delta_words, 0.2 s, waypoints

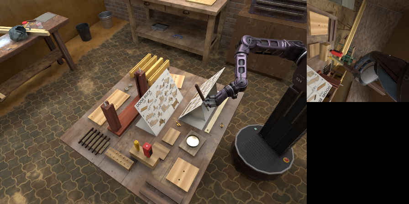R 223 841 683, -87 41 28, -34 -8 -94, 8, tips 10 30 103, 21 50 104, 1 52 104, -8 34 48, -16 30 49. Base. Camera 1232, -6 77 64, 100 8 0

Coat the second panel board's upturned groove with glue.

R up 20 close 8t504530483i496484493m503485492r500500500l501501500 B500500500
